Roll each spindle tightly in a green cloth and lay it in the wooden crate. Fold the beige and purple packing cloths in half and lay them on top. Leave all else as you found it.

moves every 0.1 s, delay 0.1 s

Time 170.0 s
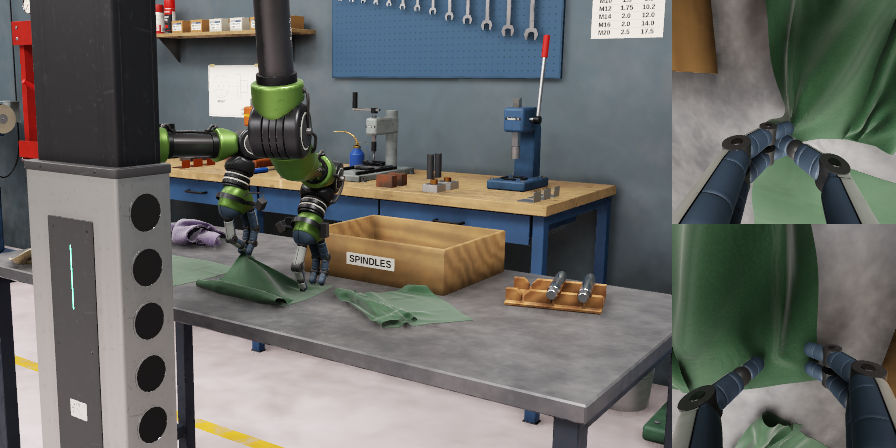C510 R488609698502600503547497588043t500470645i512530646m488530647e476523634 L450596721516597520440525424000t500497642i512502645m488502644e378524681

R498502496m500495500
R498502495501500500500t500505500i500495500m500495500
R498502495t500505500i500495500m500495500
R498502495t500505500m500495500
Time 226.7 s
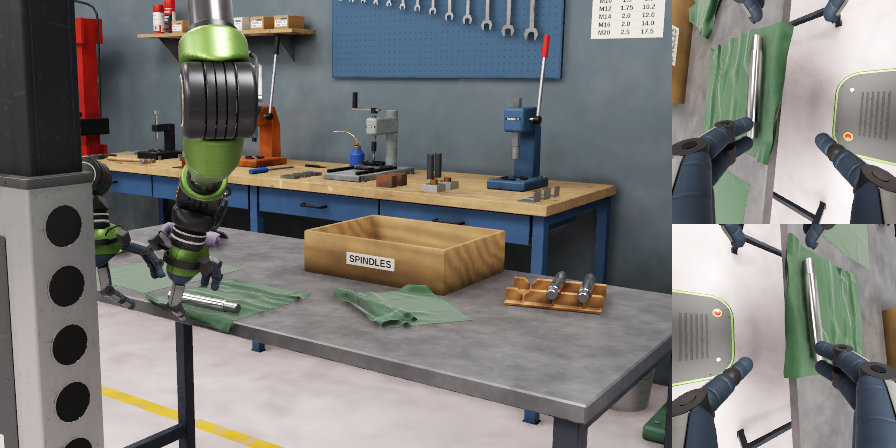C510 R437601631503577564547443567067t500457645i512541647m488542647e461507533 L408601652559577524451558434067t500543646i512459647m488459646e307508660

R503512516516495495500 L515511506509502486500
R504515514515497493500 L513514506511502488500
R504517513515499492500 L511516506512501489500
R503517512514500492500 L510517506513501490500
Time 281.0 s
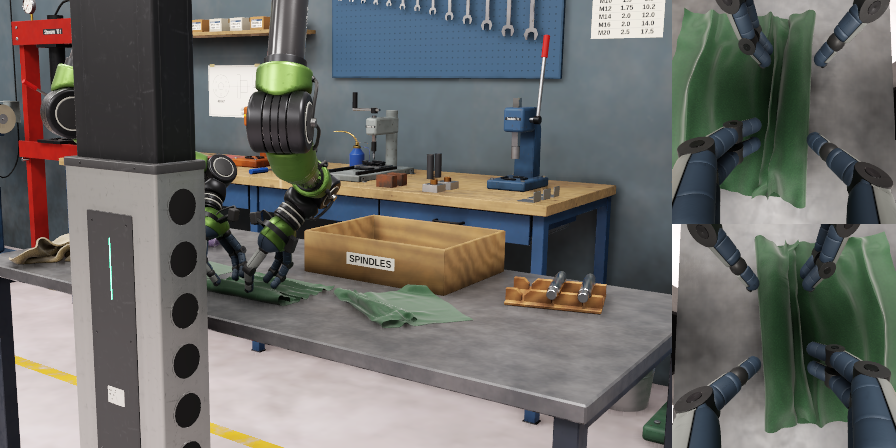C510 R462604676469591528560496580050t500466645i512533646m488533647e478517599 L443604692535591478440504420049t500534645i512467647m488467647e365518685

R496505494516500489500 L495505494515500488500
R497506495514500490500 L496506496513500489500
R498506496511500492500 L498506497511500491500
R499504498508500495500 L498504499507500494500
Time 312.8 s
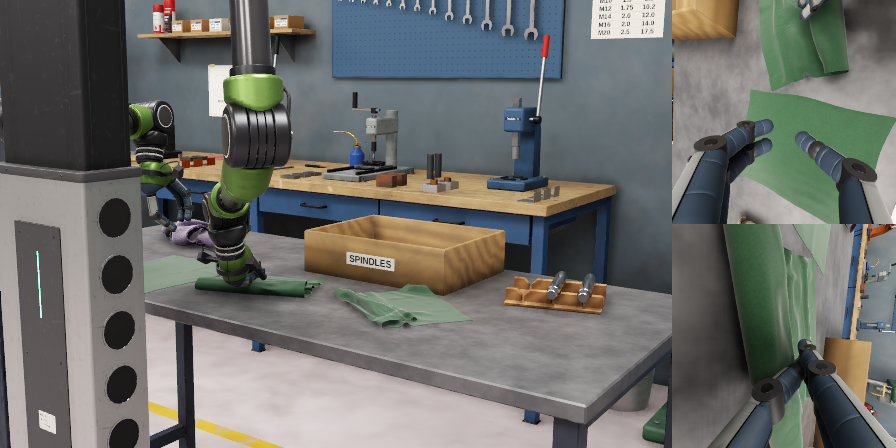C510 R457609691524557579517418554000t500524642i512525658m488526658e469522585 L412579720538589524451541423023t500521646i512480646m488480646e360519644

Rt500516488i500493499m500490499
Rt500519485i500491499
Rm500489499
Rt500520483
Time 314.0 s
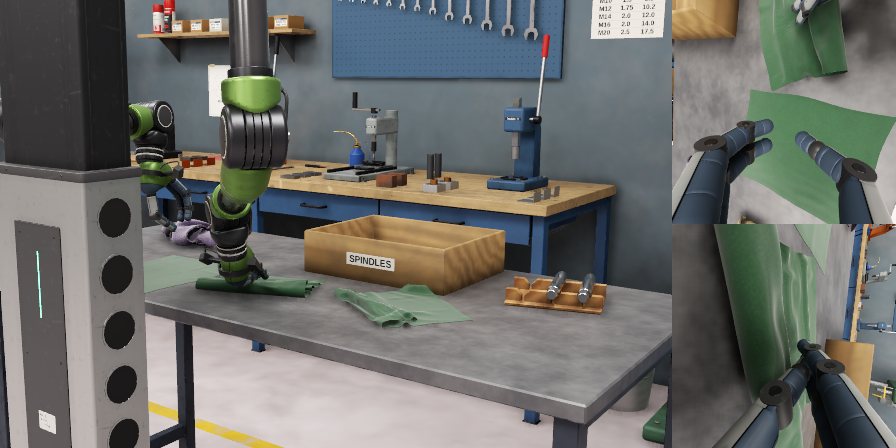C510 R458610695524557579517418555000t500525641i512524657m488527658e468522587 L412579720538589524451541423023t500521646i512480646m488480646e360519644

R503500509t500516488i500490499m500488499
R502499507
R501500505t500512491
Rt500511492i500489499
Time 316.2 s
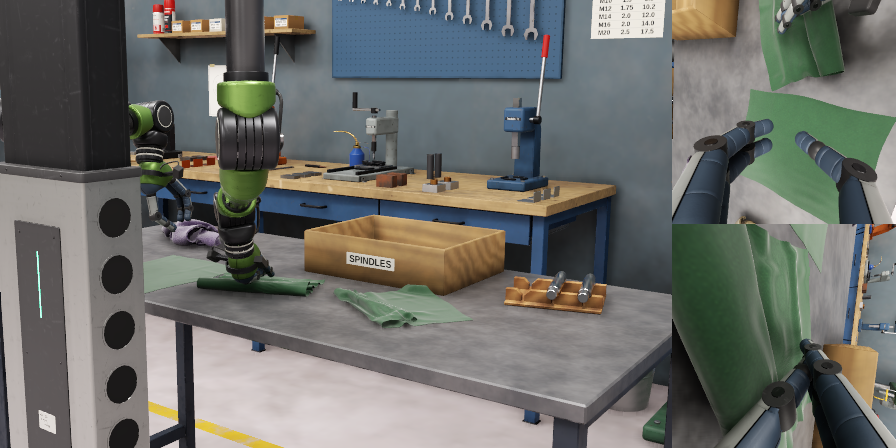C510 R461610703523558578517418555000t500527640i512527658m488528658e465524594 L412579720538589524451541423023t500521646i512480646m488480646e360519644

Rt500526475m500487499
Rt500527474i500488499
R501501501t500527472i500487499m500486499
Rt500528471i500487499m500487499
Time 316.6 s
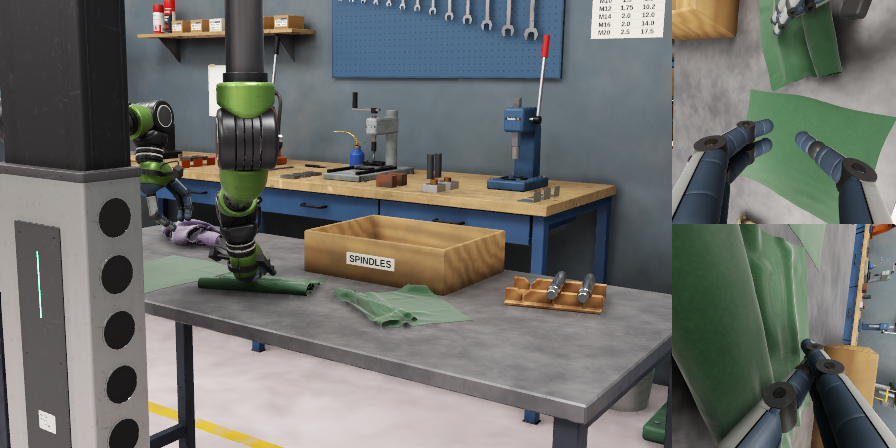C510 R461611705524558578517418555000t500529639i512528658m488530658e464524596 L412579720538589524451541423023t500521646i512480646m488480646e360519644

Rt500529469m500485499
Rt500529468i500487499m500486499
Rt500529468m500484499
Rt500530467m500486499
R501501502t500530466m500484499
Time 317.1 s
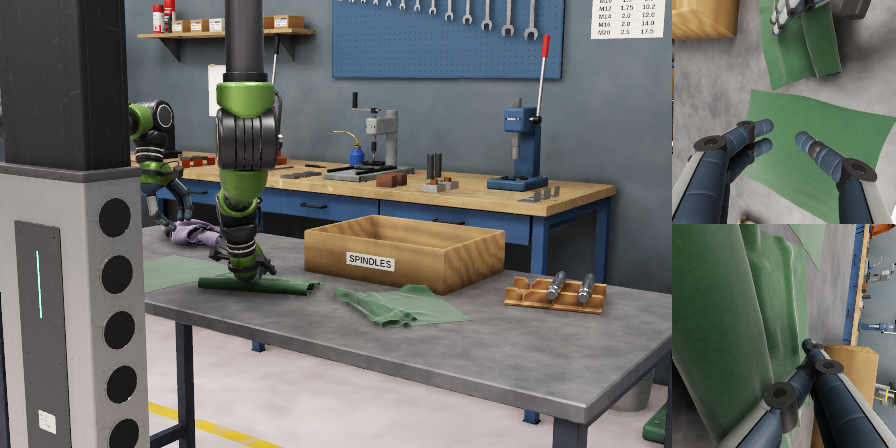C510 R461611705524558578517418555000t500530638i512529658m488530658e464524596 L412579720538589524451541423023t500521646i512480646m488480646e360519644

R502501504m500486499
R503501508m500484499
R504501510m500486499
R505501513m500484499
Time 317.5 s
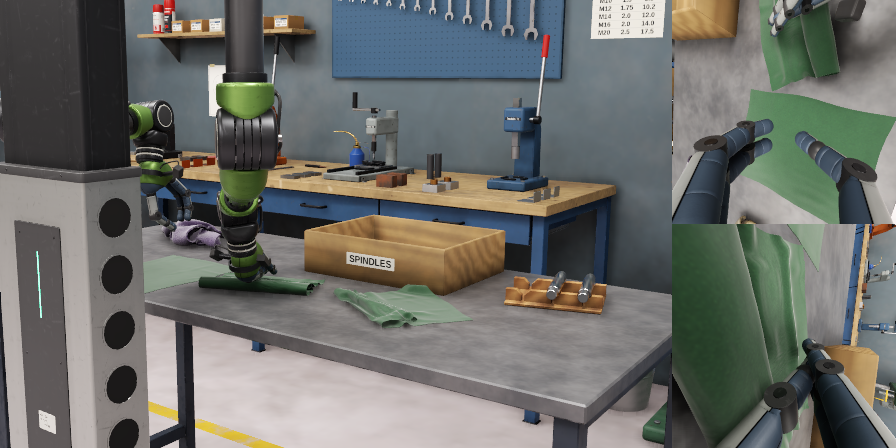C510 R462611707524558578517418555000t500530638i512530658m488530658e464524597 L412579720538589524451541423023t500521646i512480646m488480646e360519644

R505501514m500486499
R505501515m500484499
R505501515m500486499
R505501515m500484499
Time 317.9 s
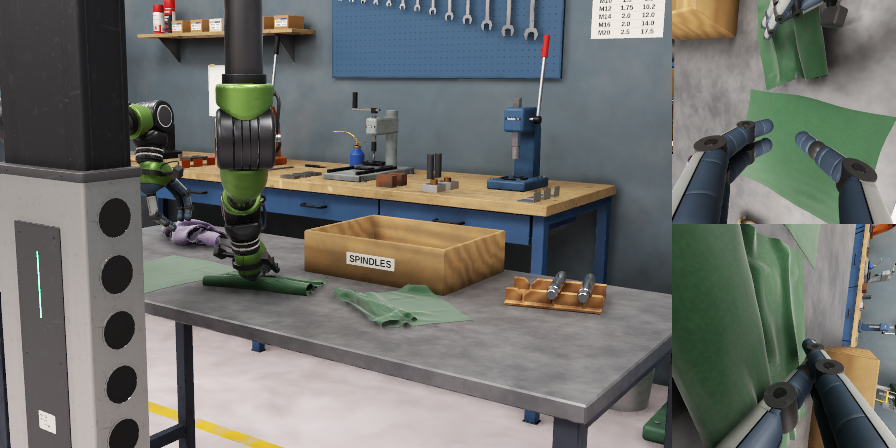C510 R463611711523558578517418555000t500530638i512530658m488531658e463524601 L412579720538589524451541423023t500521646i512480646m488480646e360519644

R505501514m500486499
R504501512m500484499
R504501510m500486499
R503501508m500484499
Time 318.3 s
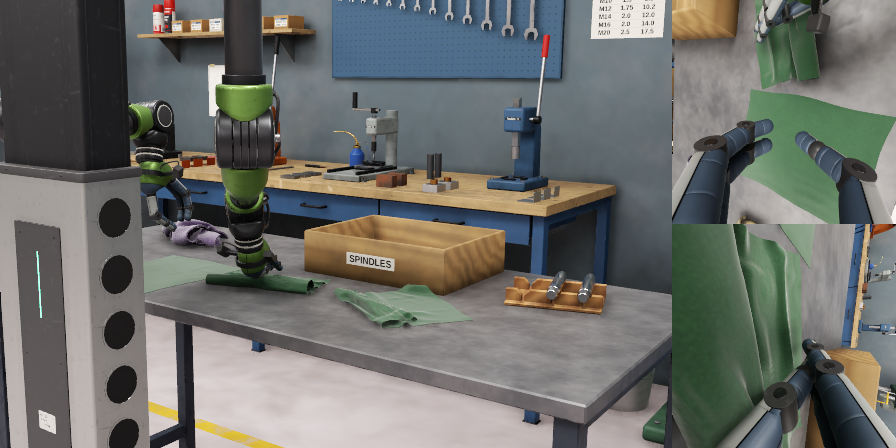C510 R464610715523558578517419555000t500530638i512530658m488531658e463524605 L412579720538589524451541423023t500521646i512480646m488480646e360519644

R502501505m500486499
Rm500484499
Rm500486499
Rm500484499
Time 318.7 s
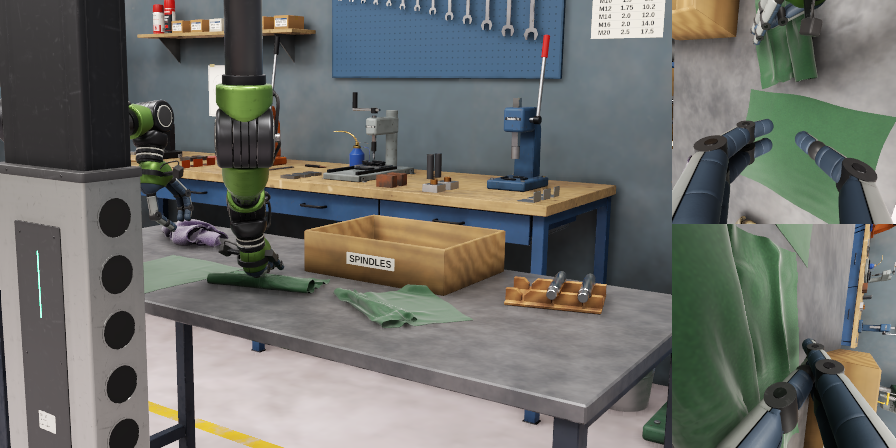C510 R465610717523558578517419556000t500530638i512530658m488530658e463524607 L412579720538589524451541423023t500521646i512480646m488480646e360519644

Rm500486499
Rm500484499
Rm500486499
R501499500m500484499
R501495499m500486499
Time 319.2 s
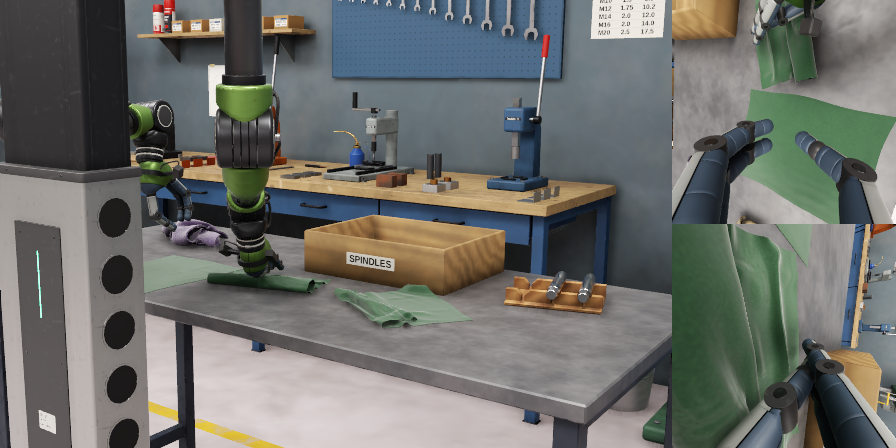C510 R465610717523558578517419556000t500530638i512530658m488530658e463524607 L412579720538589524451541423023t500521646i512480646m488480646e360519644

R500491497500501500500t500530465m500484499
R498487493497502501500t500528469m500486499
R495486486493503503500t500515487m500484499
R493487480489504504500t500510491m500486499
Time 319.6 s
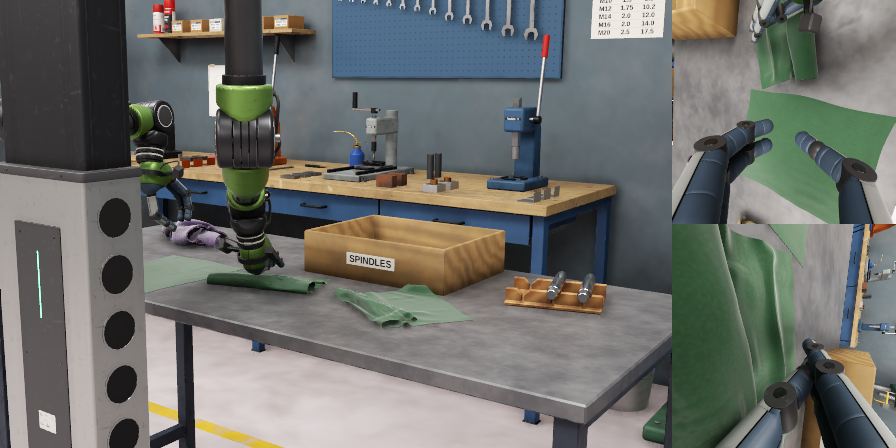C510 R465608717524559577518419556000t500530638i512530658m488531658e463525606 L412579720538589524451541423023t500521646i512480646m488480646e360519644

R492489475486505505500t500510492m500484499
R491489474484505506500t500511492i500489498m500488498
R491490473484505506500m500488497
R492491473484506506500t500511492i500491497
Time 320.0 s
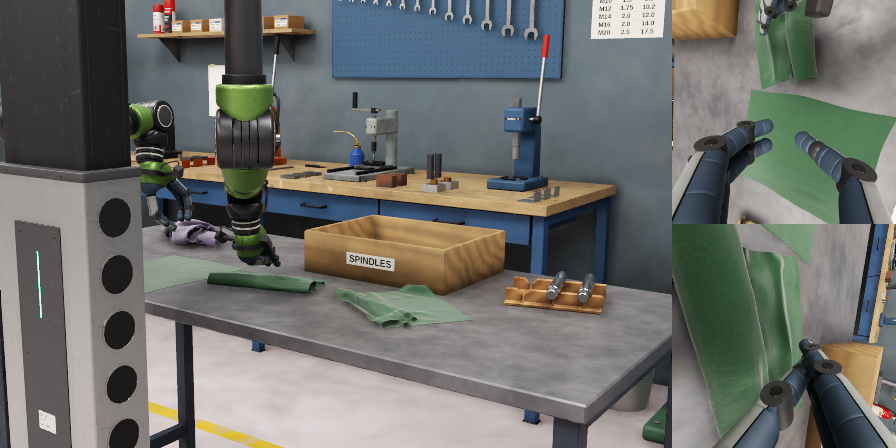C510 R463605710524570567525429566000t500526641i512525658m488527658e463524603 L412579720538589524451541423023t500521646i512480646m488480646e360519644

R493496476485505505500t500509493i500491497
R494503481486504505500t500508494i500490497m500488496
R496509488489502504500i500490497m500489496
R497512492492501504500t500509493i500492498
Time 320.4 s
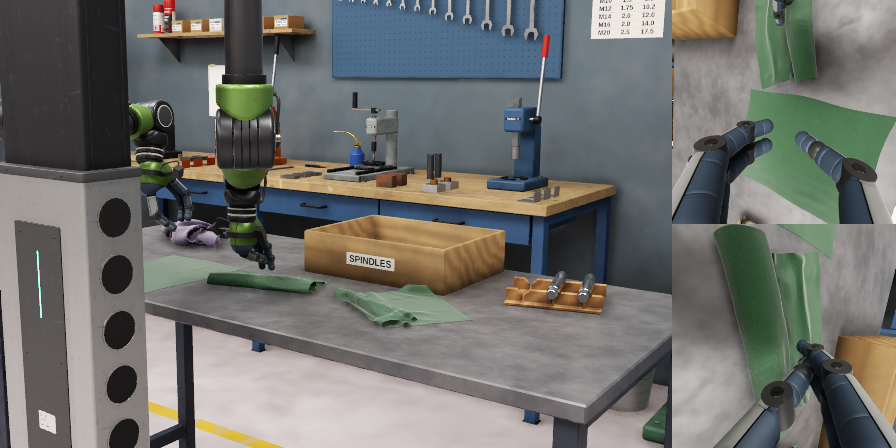C510 R460603702523581554532441574000t500528640i512523656m488523656e463524603 L412579720538589524451541423023t500521646i512480646m488480646e360519644

R498511496495500503500m500491497
R499506498497500502500t500509493i500491499m500491498
Rt500509493m500487498
Ri500490500m500486499
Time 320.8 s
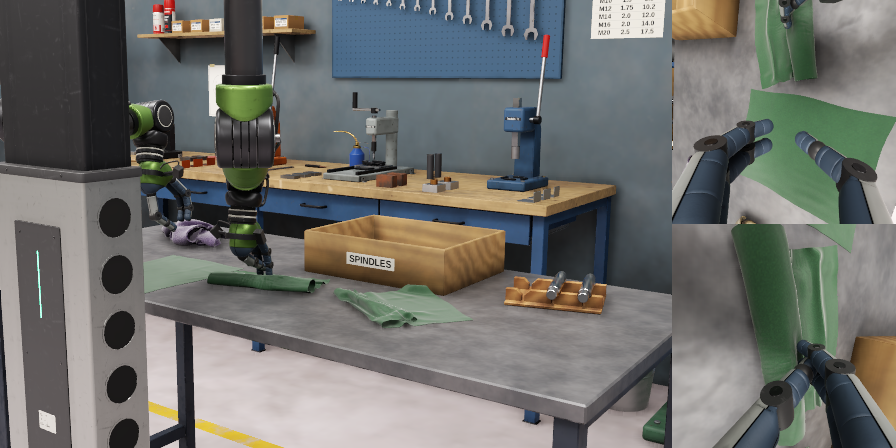C510 R459606700520586547535449578000t500529639i512523655m488523654e463524606 L412579720538589524451541423023t500521646i512480646m488480646e360519644

Rt500510493m500484499
Rm500483499
Rm500482498
Rt500510493m500480497
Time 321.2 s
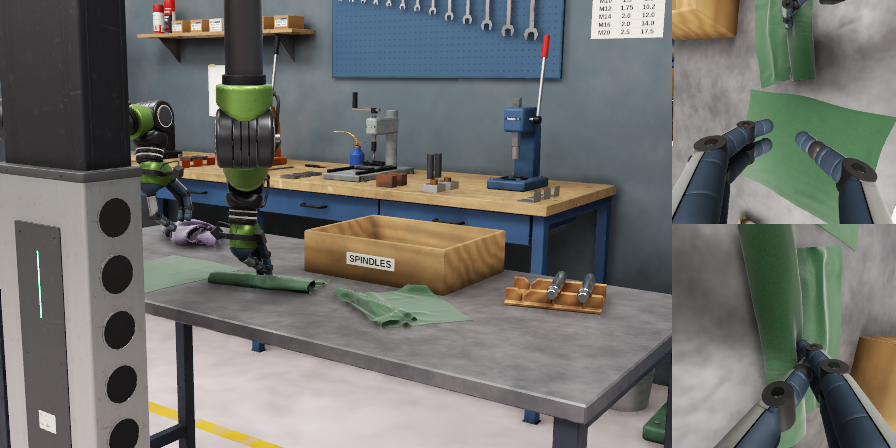C510 R459607700520587546535450579000t500527640i512523657m488522656e463525606 L412579720538589524451541423023t500521646i512480646m488480646e360519644

Rm500479496
Rt500511492i500490499m500477496
Rm500475496
R499500497m500474495
R498500495500501500500i500491499
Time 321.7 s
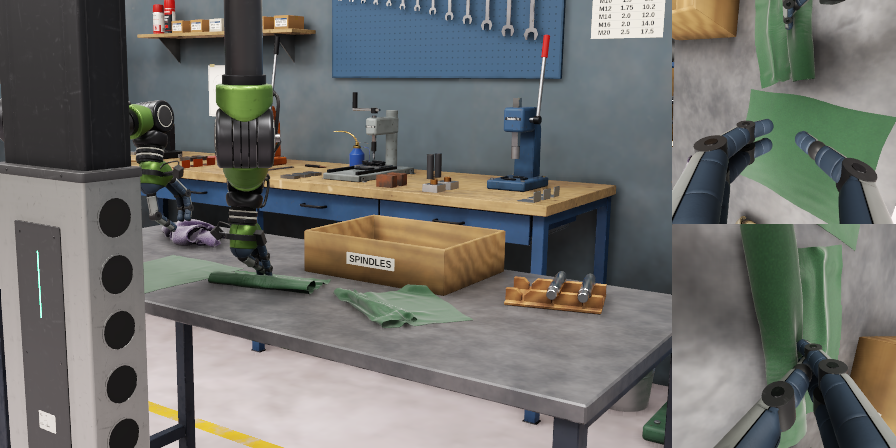C510 R459607700520587546535450579000t500527640i512523657m488523658e463525606 L412579720538589524451541423023t500521646i512480646m488480646e360519644

R496500491i500490499m500473494
R494500488500502500500i500489499m500471494
R493500485500502500500i500491499m500469493
R491500482500503500500i500492499m500468492
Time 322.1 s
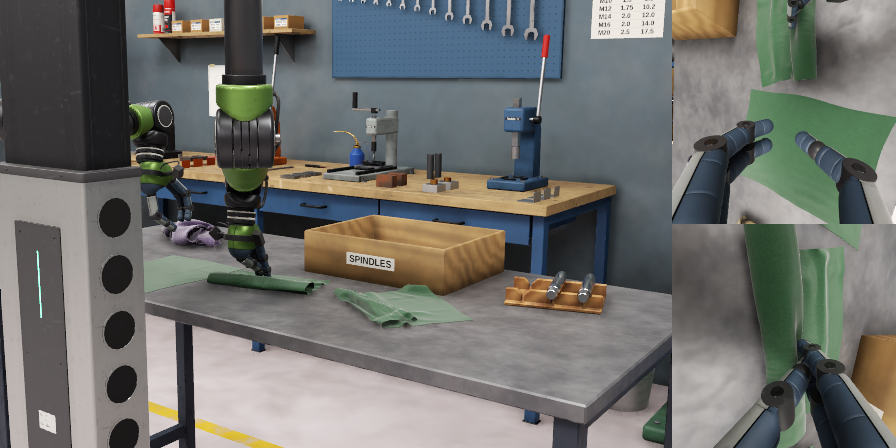C510 R459607698520587546536450579000t500526641i512523657m488522658e463525604 L412579720538589524451541423023t500521646i512480646m488480646e360519644

R491500481500504500500i500490499m500466491
R490499480500505500500i500492499m500465491
R490499481500506500500m500465490
R489500481500506500500i500492499m500463489
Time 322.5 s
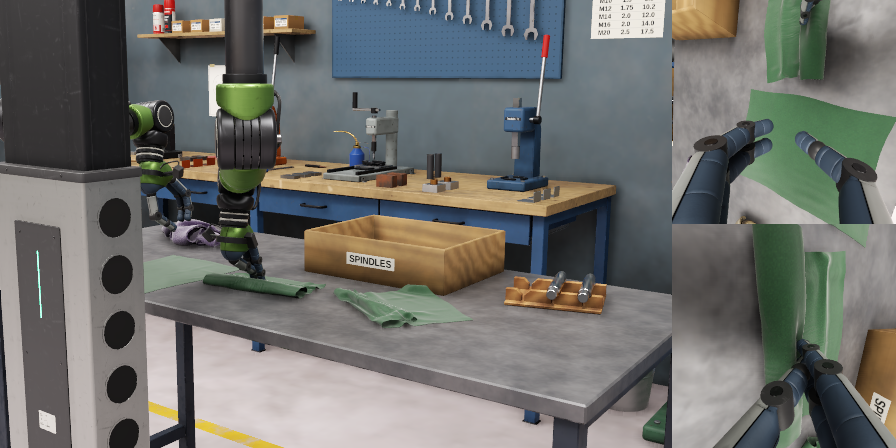C510 R456607692522587545539450577000t500525641i512523657m488520657e464524600 L412579720538589524451541423023t500521646i512480646m488480646e360519644

R489500481500506500500i500490499m500462489
R489500481500506500500i500492499m500462488
R489500481500506500500i500492499m500461488
R488500481500506500500m500461487
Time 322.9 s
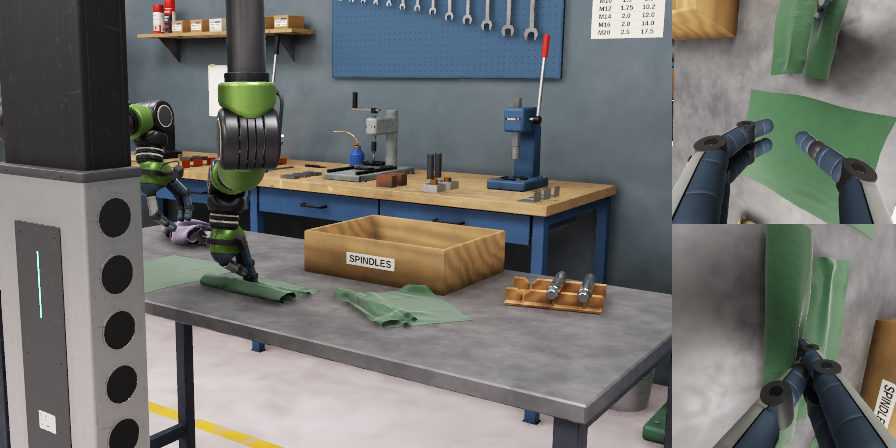C510 R452607686526587543544450574000t500524642i512523658m488518657e465524595 L412579720538589524451541423023t500521646i512480646m488480646e360519644

R488500481500506500500t500515489m500461486
R488499482500506500500t500514490m500461486
R488500482500505500500i500493499m500462486
R488500482500504500500
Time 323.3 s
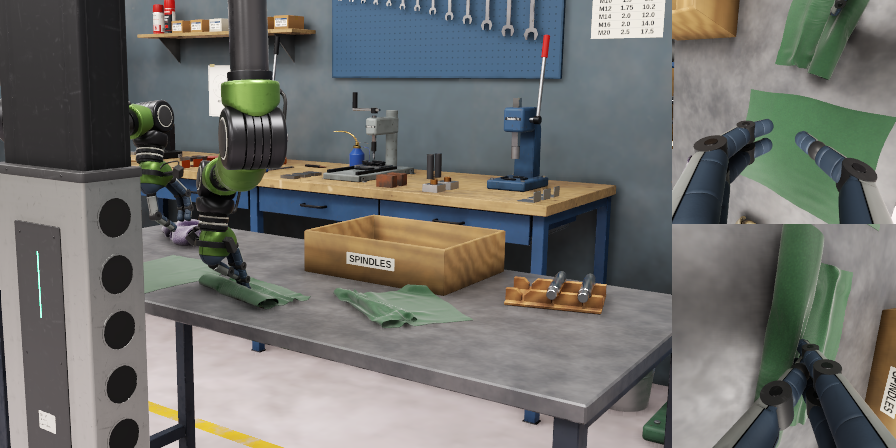C510 R449607680529586541549450571000t500524642i512522657m488514657e467523592 L412579720538589524451541423023t500521646i512480646m488480646e360519644

R488500483t500515489i500490499m500462486
R488499484i500488498m500462485
R490500486500501501500t500513490i500490499
R492500489
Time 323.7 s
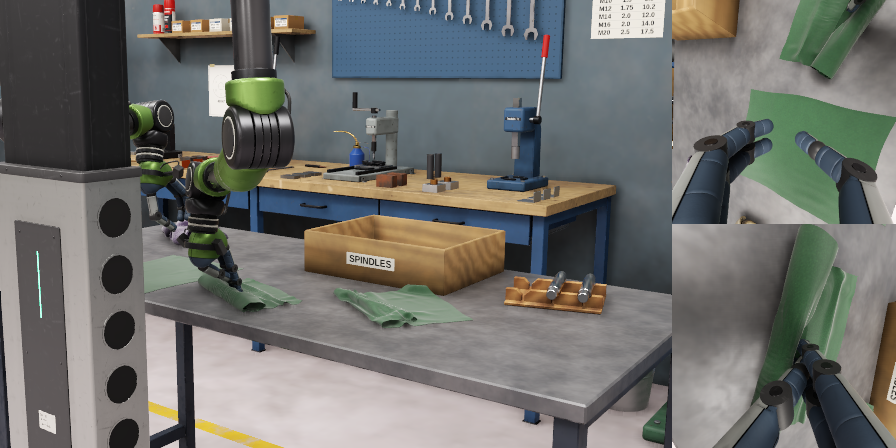C510 R445607675530586540551450569000t500524642i512523658m488514657e470523589 L412579720538589524451541423023t500521646i512480646m488480646e360519644

R495500493t500514490i500490498m500462484
R497500496500500500500t500516488i500490498m500462483
Rm500462483
Rt500515490i500492499m500465483
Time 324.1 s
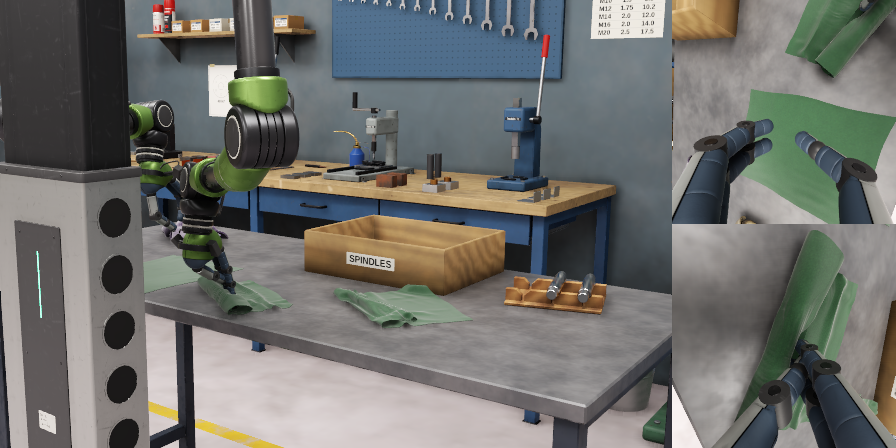C510 R443607672530587540552450569000t500523642i512521657m488507655e471523588 L412579720538589524451541423023t500521646i512480646m488480646e360519644

Ri500493499m500466484
Rm500467484
Rm500467484
Rt500515489
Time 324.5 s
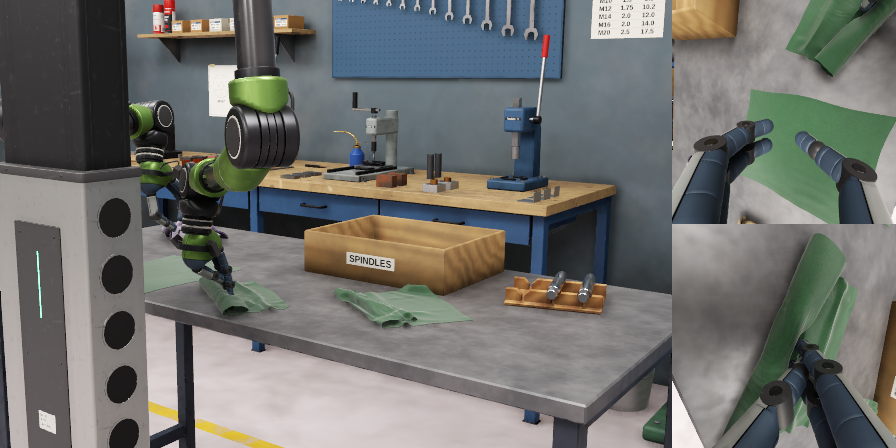C510 R443607672530587540552450569000t500524642i512521657m488505654e471523588 L412579720538589524451541423023t500521646i512480646m488480646e360519644

R500499500t500514490m500470486 Lt500505500i500495500m500495500
R500495500m500470487 Lt500509500i500491500m500491500
R501490500m500471487
R502484500m500475490 L501500498
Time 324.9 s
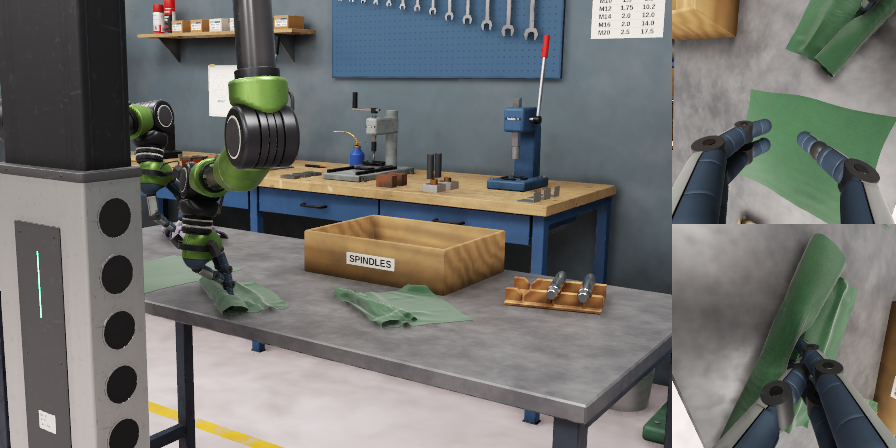C510 R443607672530587540552450569000t500524642i512522657m488505654e471523588 L412579720538589524451541423031t500525646i512476646m488477646e360519644

R504481500m500495499 L502501496
R507483498501500499500m500501501 L504503491499501501500
R512487496502500499500t500513491m500500499 L507504486498502502500
R518489492503500498500m500499499 L511506478497504503500
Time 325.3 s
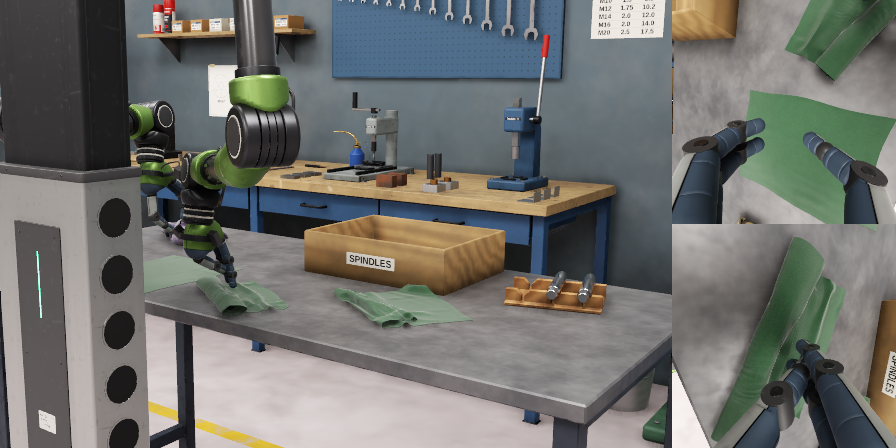C510 R444602672530587540552450569000t500526641i512523657m488510655e472522586 L413579719538590524451541423041t500530646i512471646m488472646e359519644

R524489489504500498500t500511492i500491498m500499498 L515508471496506505500
R529486486504500497500t500511491m500497498 L518511466496509506500
R532483484505500496500t500510492i500491497m500499498 L520512463496512507500
R534481483505500496500t500509493i500490497m500500498 L519513462497514508500
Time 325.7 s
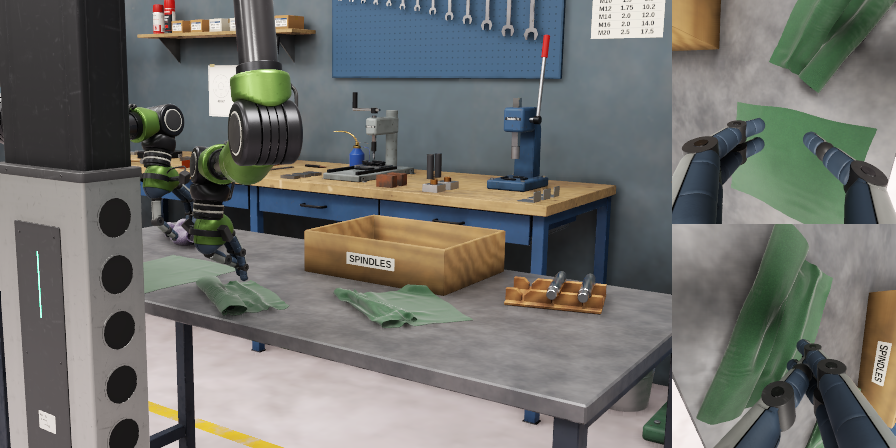C510 R450599670531585543551447568000t500527640i512523657m488510654e473520579 L416581713535592519446537424041t500530646i512471646m488471646e354519646

R534481482506500495500t500510492i500490496m500500498 L519514461498516508500
R535482483506500495500t500509493i500492497m500500498 L519515462499516508500
R536485484506499495500t500509494i500492497m500501498 L521517463500516508500
R537489485505499495500 L525518464500516507500
